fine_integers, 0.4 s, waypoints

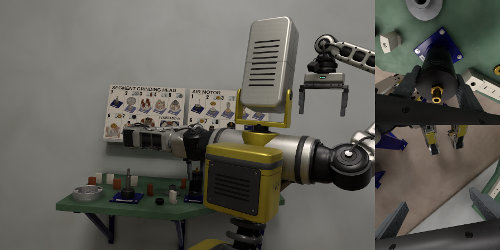R 254 -116 424, 0 0 -100, 0 100 0, 110. L 300 379 105, -4 -13 -99, 94 -33 0, 59. Base. Camera -714 -283 418, 81 58 -7, 58 -81 5
25417,-11553,42418,-2,31406,3,11000,30031,37890,10509,24916,17708,-1688,5928,0,0,0

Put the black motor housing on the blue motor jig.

25476,-11504,42423,-1,31413,-5,11000,30056,37940,10304,29722,8646,-2024,4885,-17,9,-1
